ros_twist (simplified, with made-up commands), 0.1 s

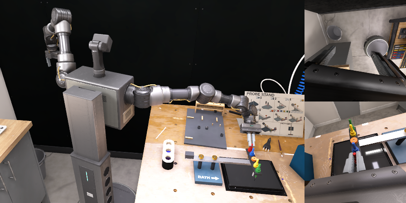R 232 -881 157, -79 -25 -57, -30 95 0, 8. L 308 575 344, 0 0 -100, 0 -100 0, 110. Base. Camera -1000 -755 1083, 79 32 -51, 39 -92 2

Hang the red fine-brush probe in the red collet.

right_twist: {linear: {x: 0.000, y: 0.000, z: 0.000}, angular: {x: 0.00, y: 0.00, z: 0.00}}
right_gripper: {position: 0.005}
left_twist: {linear: {x: 0.000, y: 0.000, z: 0.000}, angular: {x: 0.00, y: 0.00, z: 0.00}}
left_gripper: {position: 0.110}
cmd_vel: {linear: {x: 0.000, y: 0.000}, angular: {z: 0.00}}
